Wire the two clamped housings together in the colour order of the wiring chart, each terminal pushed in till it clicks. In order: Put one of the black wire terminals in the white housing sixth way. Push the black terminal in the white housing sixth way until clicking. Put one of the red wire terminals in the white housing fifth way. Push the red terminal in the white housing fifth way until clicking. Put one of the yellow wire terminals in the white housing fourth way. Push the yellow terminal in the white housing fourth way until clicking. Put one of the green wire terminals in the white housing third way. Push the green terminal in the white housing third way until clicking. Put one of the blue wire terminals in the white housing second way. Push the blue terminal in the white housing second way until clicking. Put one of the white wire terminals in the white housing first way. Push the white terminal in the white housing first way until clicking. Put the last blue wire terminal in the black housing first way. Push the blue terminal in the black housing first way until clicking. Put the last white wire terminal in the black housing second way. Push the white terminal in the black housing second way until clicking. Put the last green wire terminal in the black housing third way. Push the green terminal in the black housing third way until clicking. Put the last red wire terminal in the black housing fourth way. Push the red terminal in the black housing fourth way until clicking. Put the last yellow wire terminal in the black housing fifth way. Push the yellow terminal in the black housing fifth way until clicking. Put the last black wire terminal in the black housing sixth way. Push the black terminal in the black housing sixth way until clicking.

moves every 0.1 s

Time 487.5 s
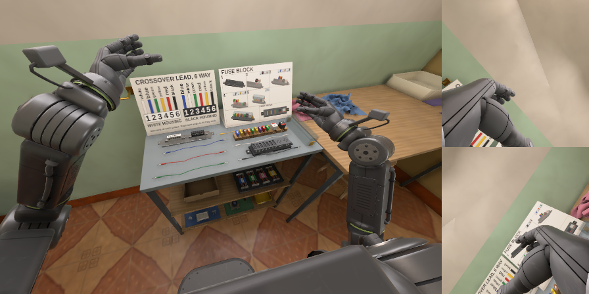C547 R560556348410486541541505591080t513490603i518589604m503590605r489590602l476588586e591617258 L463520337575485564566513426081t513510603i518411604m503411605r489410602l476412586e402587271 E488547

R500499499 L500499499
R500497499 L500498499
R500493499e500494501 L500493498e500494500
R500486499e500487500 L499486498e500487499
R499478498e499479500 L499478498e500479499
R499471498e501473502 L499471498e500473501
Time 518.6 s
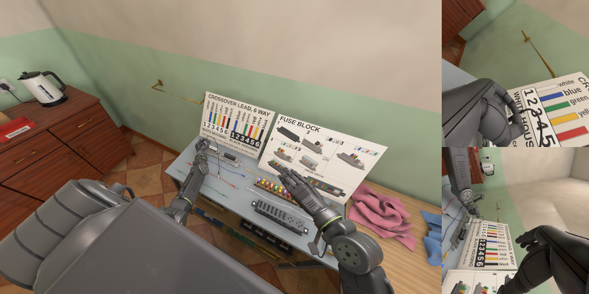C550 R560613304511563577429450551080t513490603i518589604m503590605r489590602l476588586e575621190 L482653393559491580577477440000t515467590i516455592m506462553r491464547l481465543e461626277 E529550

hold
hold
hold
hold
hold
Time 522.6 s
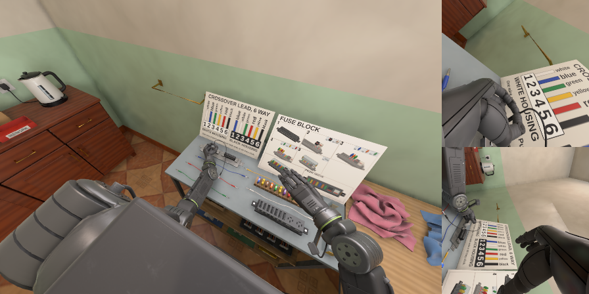C550 R560613304511563577429450551080t513490603i518589604m503590605r489590602l476588586e575621190 L493658389559491580577478440000t515467591i516455592m506462553r491464547l481465543e465626278 E529550

L500502498499503502500t502482488i504517487
L499502498499508506500t502484490i503516488
L498501498499513510500t501486491i503514490
L498501498498518514500
L497501497498522518500t501487492i503513491
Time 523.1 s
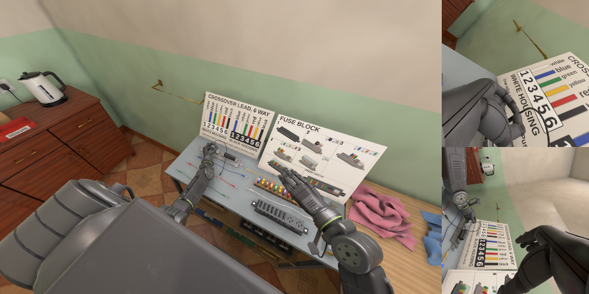C550 R560613304511563577429450551080t513490603i518589604m503590605r489590602l476588586e575621190 L493658389568497573572484432000t515467591i516455593m506462553r491464547l481465543e459626278 E529550

L497500497498525520500
L497500496498527522500t501488493i502512492
L498500496497527521500
L497500496497525520500
L497502497498518514500i502511492
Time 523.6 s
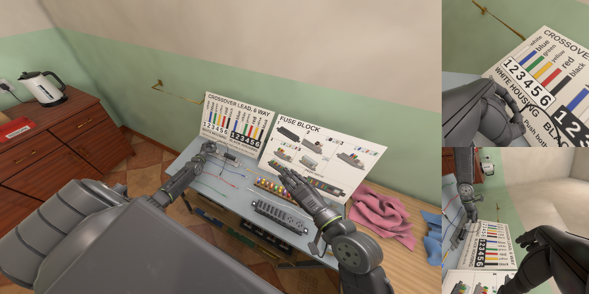C550 R560613304511563577429450551080t513490603i518589604m503590605r489590602l476588586e575621190 L494659387586521546547498412000t516467591i517455593m506462553r491464547l481465543e439621284 E529550

hold
L498504498
L500504497t500488493i502511493
L500504498
L499503498
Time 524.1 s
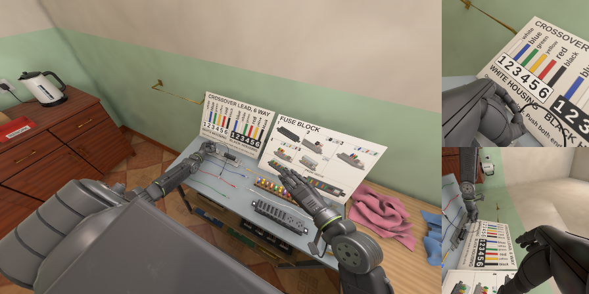C550 R560613304511563577429450551080t513490603i518589604m503590605r489590602l476588586e575621190 L494660386589527538539500408000t516468591i516455592m506462553r491464547l481465543e434618289 E529550

hold
hold
L499502499
hold
hold
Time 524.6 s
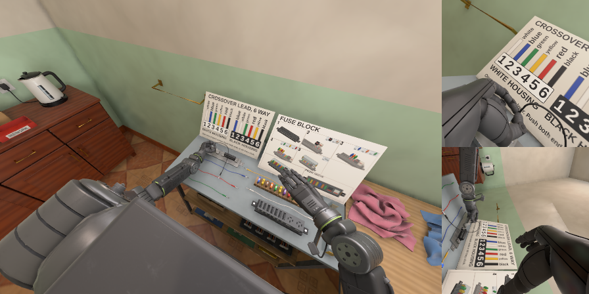C550 R560613304511563577429450551080t513490603i518589604m503590605r489590602l476588586e575621190 L493660387589527538539500408000t516468591i516455592m506462553r491464547l481465543e434618289 E529550

hold
L500501499t499491495i501509495
L500500499t499493496i501507496
Lt499494497i500506497
L500500499500500501500t499495497i500505497m500501501r500500501
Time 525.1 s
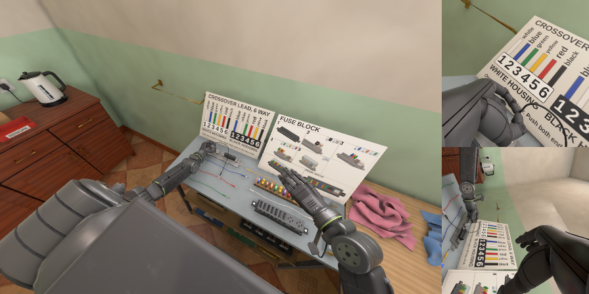C550 R560613304511563577429450551080t513490603i518589604m503590605r489590602l476588586e575621190 L494660387589527538539500408000t516468592i517455593m506462553r491464547l481465543e434618289 E529550

Lt499496498i500504498m500501502r500501502l501500501
Li501503498m500501503r500501503l501501502
Lt499496498m500501503r500501503l501501503
L500499499t499497498m500500503
L500498499m500500503r500501502l500500502
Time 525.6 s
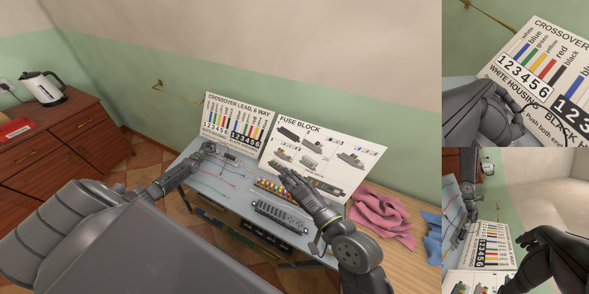C550 R560613304511563577429450551080t513490603i518589604m503590605r489590602l476588586e575621190 L494660387588528538539500408000t516468592i516455593m506463556r491465550l482466546e434618289 E529550

L500497499r500501502l500500502
L500495499i500502499m500500502
L501493499
L501491499m500500501r500500501
L502490500
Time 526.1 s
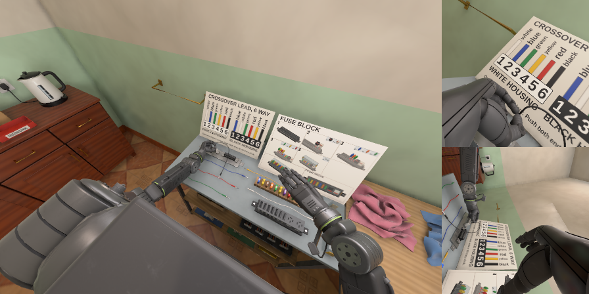C550 R560613304511563577429451551080t513490603i518589604m503590605r489590602l476588586e575621190 L494658386588528538539500408000t514469591i516454593m506463559r491466553l482466548e434619287 E529550

Lm500500501
Lt501498499l501500501
Lt500499500r500500501
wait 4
L501498499
hold
hold
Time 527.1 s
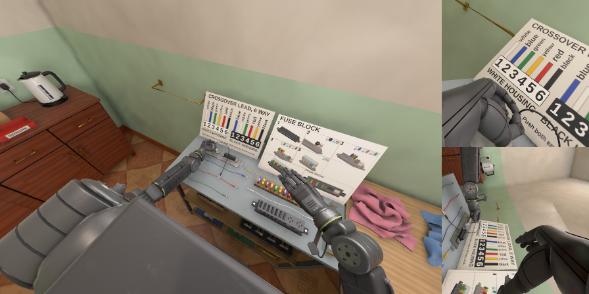C550 R560613304511563577429451551080t513490603i518589604m503590605r489590602l476588586e575621190 L494657387588528538539500408000t514467590i516456592m506463560r491466554l482467549e434619287 E529550

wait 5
Lt501497498i500504498
Lt502492496i502508495m500500499r500500498l500500499
Lt503488493i503511492m500500497l500500498
L500500498t503487493i503512492r500500498
L500501498m500500497r500500498l500500498
L500503498t503487492m500500497r500500498l500500498
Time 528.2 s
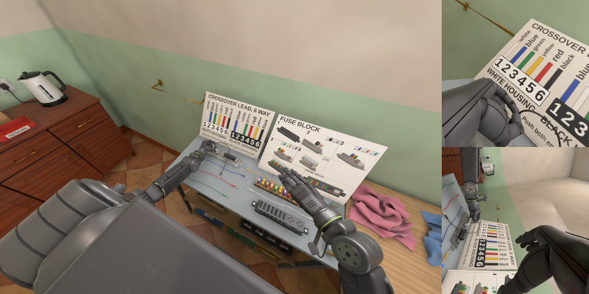C550 R560613304511563577429451551080t513490603i518589604m503590605r489590602l476588586e575621190 L494657386588528538539500408000t514466590i516457592m506463557r492466552l482466547e434619287 E529550

L499505499r500500498
L499507499m500500498r500500498l500499498
L498509498m500500498r500499498
L498511498m500499498r500499498l500499498
L498511498
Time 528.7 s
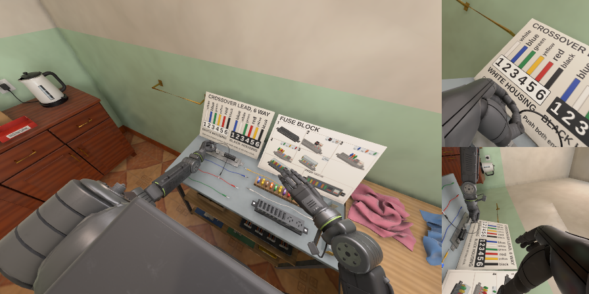C550 R560613304511563577429450551080t513490603i518589604m503590605r489590602l476588586e575621191 L494658387588527538539501408000t514466590i516457592m506463553r492465549l482465544e434619289 E529550

L499511499r500499499
Lr500499499
hold
Lr500499499
hold
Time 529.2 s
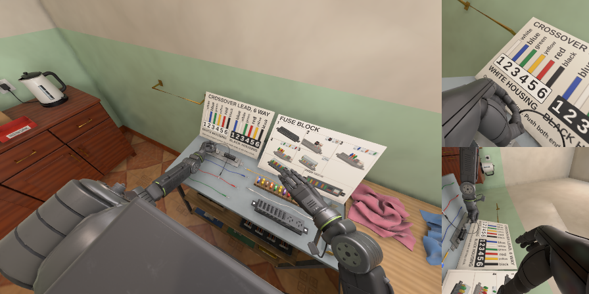C550 R560613304511563577429450551080t513490603i518589604m503590605r489590602l476588586e575621191 L494659387588527538539501408000t514466590i516457592m506462553r492464547l482465543e434618289 E529550

hold
L499503499
L499500500
L499498500
L499497500
L500496499
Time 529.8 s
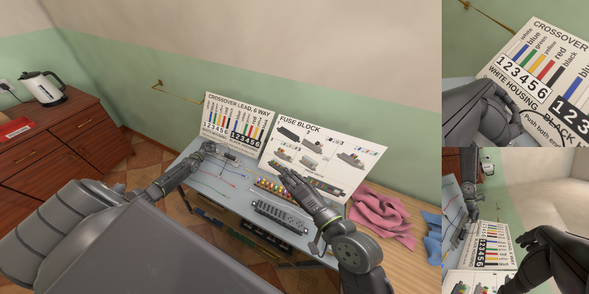C550 R560613304511563577429451551080t513490603i518589604m503590605r489590602l476588586e575621190 L494659386588528538539500408000t514466590i516457592m506462553r492464547l482465543e434619288 E529550

L500495499
Lt502491495i502509495
Lt502490494i502509494
Lt502489493i502511492
Lt503487492i503512491
hold
Lt503486492
Lt502488493i502510492r500500501
Lt502496496i501503496m499500503l500500501
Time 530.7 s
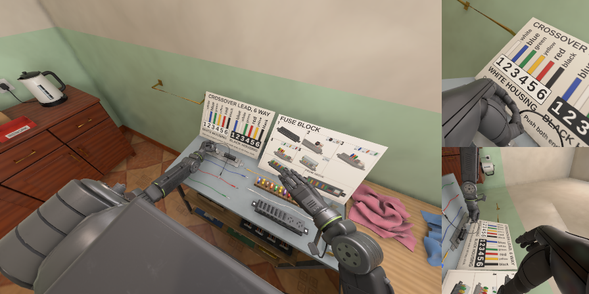C550 R560613304511563577429451551080t513490603i518589604m503590605r489590602l476588586e575621190 L494658386588528538539500408000t514466591i516457592m506462553r492464547l482465543e434619287 E529550

Lt501505499i499494499m499500505r500502504l501502505
Lt501508500i499491500m500502507r500502507l501502506
Lt501509500i499490500m500501506
Lt500505501i499495501l500500503
Lm500500503r500500502
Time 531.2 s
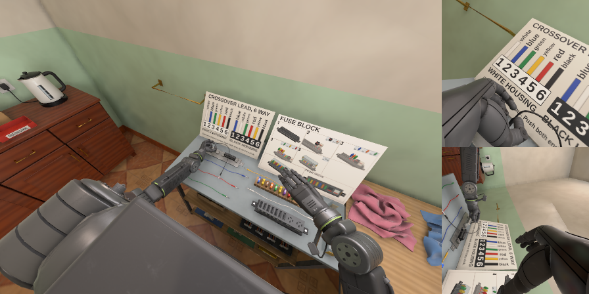C550 R560613304511563577429450551080t513490603i518589604m503590605r489590602l476588586e575621190 L494658386588528538539500408006t515474590i515447592m505464561r492466554l482467549e434619287 E529550

hold
L497499498500501500500m500500501
L493497496500503500500
L486494495500505501500
L481490494499508502500
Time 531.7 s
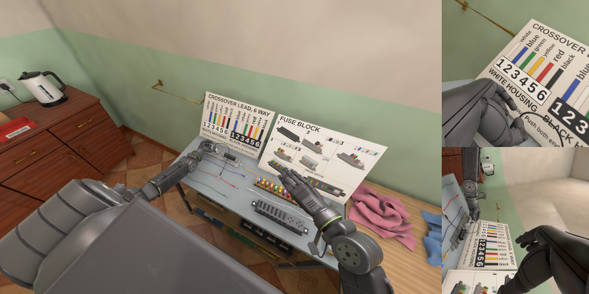C550 R560613304511563577429450551080t513490603i518589604m503590605r489590602l476588586e575621190 L492657385589528535536501407006t515474591i515447592m505464562r492466555l482467550e430617288 E529550

L475484493499512506500
L471477492498516510500
L468474490499518517500
L468475487501517523500
L471479485504516527500
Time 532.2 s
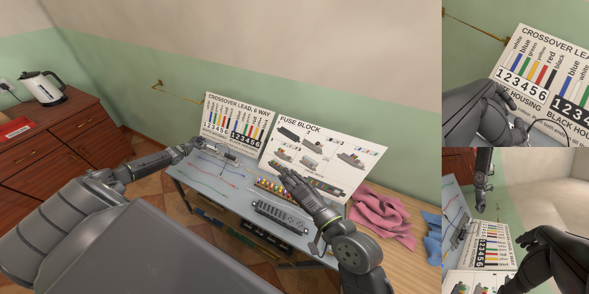C550 R560613304511563577429451551080t513490603i518589604m503590605r489590602l476588586e575621190 L480649382587546517516505401006t515474591i515447592m505464562r492466555l482467550e411600295 E529550

L475483484507515529500
L478487484509514530500
L480490484511513531500
L482492484512512531500
L483493484512511531500
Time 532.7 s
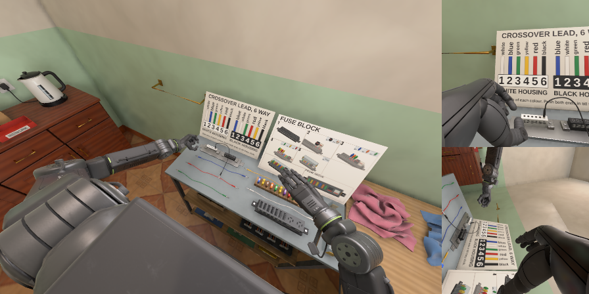C550 R560613304511563577429451551080t513490603i518589604m503590605r489590602l476588586e575621190 L471646376564576511494520402006t515474591i515447592m505464562r492466555l482467550e400587295 E529550

L483495484513511531500
L484498483513510531500
L483501482513510530500
L482505482512510530500
L481513481512510530500
